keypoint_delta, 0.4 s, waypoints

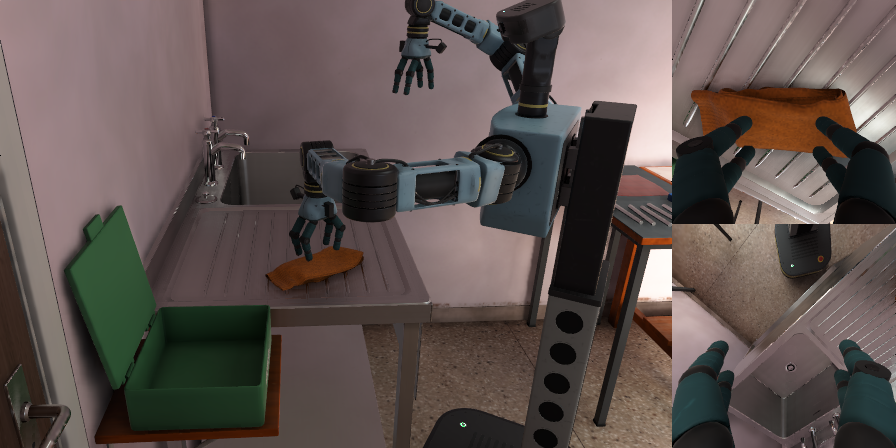R 226 274 1624, -1 100 0, -64 -1 -77, 112, tips 19 -66 131, 19 66 131, -19 66 131, -19 -66 131. L -37 569 1173, 1 100 0, 75 -1 66, 65, tips 19 41 131, 19 -41 131, -19 -41 131, -19 41 131. Base. Camera 683, 0 40 92, 100 -1 0

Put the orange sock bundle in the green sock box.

R500500500t500500500i500500500m500500500r500500500 L481533483495501497502501502t500500500i500500500m500500500r500501500 B500500500
